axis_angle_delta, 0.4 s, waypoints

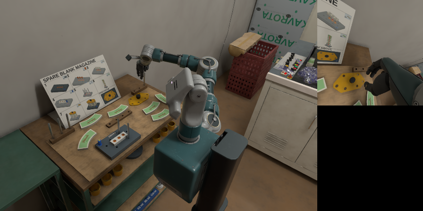R 623 -391 198, -1 1 -100, 81 -58 -1, 20, tips 15 29 124, 24 65 125, 6 64 125, -10 40 66, -21 39 59. Base. Camera -206 537 936, 47 -64 -61, -78 -62 5

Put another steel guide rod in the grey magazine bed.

position: 8.2 -12.3 -2.9; rotation: -0.07 -0.14 0.99 4.2; gripper: 1.9; thumb: -0.1 0.0 0.0; index: 0.0 0.0 0.0; middle: 0.0 0.0 0.0; ring: 0.0 0.0 0.0; little: 0.0 0.0 0.0
base: 0.0 0.0 0.0
